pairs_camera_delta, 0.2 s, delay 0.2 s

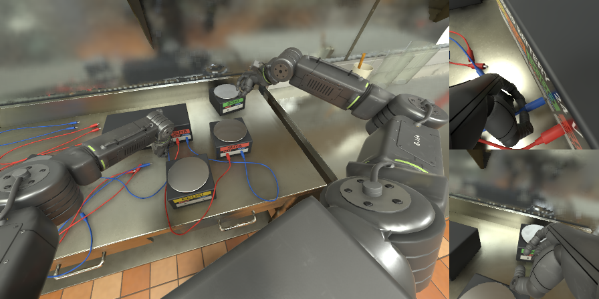R 49 -210 605, -54 58 61, -18 -78 59, 10, tips 15 24 90, 15 56 91, 6 37 63, -8 34 55, -18 33 50. L -233 -7 686, 32 17 93, 84 -50 -20, 0, tips 13 -32 89, 17 -46 91, 6 -36 56, -8 -34 50, -17 -33 46. Base. Head -30 51. Camera 553, 0 -63 -78

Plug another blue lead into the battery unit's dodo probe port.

R: position x=-1 y=-2 z=+5 rotation rx=-0.2 ry=+0.0 rz=+0.0 grip=+1 thumb thumb_x=+0 thumb_y=+0 thumb_z=+0 index index_x=+0 index_y=+1 index_z=+0 middle middle_x=+0 middle_y=+0 middle_z=+0 ring ring_x=+0 ring_y=+0 ring_z=-1 little little_x=+0 little_y=+0 little_z=+1 | L: position x=+0 y=+0 z=-1 rotation rx=+0.1 ry=+0.0 rz=+0.2 thumb thumb_x=+2 thumb_y=-7 thumb_z=-3 index index_x=+1 index_y=+9 index_z=-5 middle middle_x=+0 middle_y=+0 middle_z=-2 ring ring_x=+0 ring_y=+0 ring_z=-1 little little_x=+0 little_y=-1 little_z=-2 | base forward=+0 left=+0 turn_left=+0.0
